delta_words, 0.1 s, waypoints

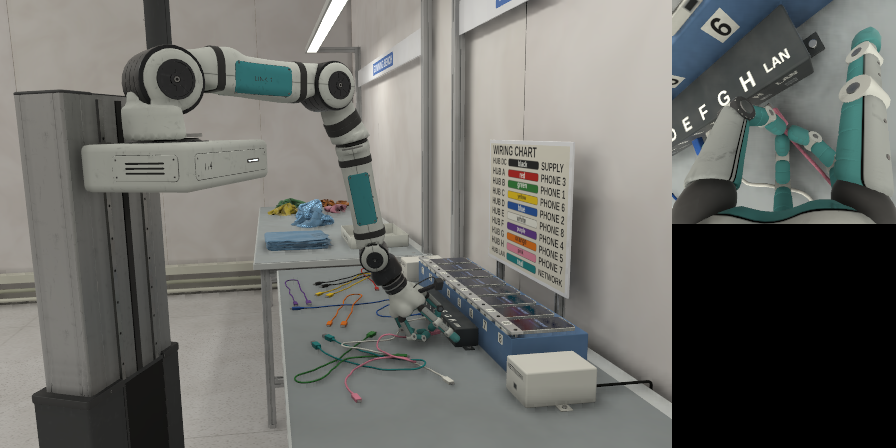R 219 499 1355, 54 83 10, -82 55 -16, 7, tips 0 -10 130, 102 -33 139, 9 8 132, -9 9 132, -99 -32 141. Base. Camera 1366, 0 16 99, 100 3 0

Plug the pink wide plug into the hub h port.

R right 3 down 3 tipleft 1 close 4t500500500i500500500m497499498r502500499l496499497 B500500500
